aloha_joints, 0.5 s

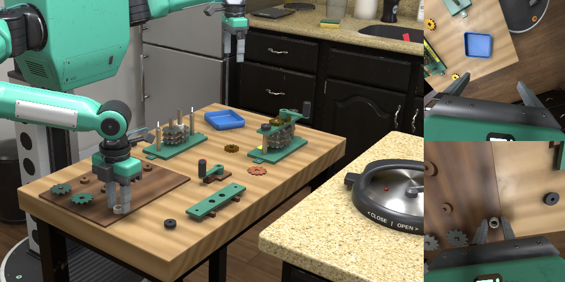R joints 86 57 -97 93 -93 80 -54, 616 -373 25, 1 0 -100, 100 1 1, 31. L joints 107 72 -93 127 -78 97 -69, 436 328 203, 1 -1 -100, -82 58 -2, 110. Torso joints 618. Base. Camera 1488 -1197 699, -55 74 -40, 80 60 1
[1.876, 1.251, -1.622, 2.218, -1.359, 1.686, -1.206, 1.00, 1.501, 0.993, -1.685, 1.621, -1.622, 1.388, -0.942, 0.28, 0.618, 0.000, 0.000, 0.000]

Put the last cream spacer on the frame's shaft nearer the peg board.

[1.876, 1.251, -1.622, 2.218, -1.359, 1.686, -1.206, 1.00, 1.499, 0.990, -1.685, 1.616, -1.622, 1.388, -0.945, 0.13, 0.618, 0.000, 0.000, 0.000]
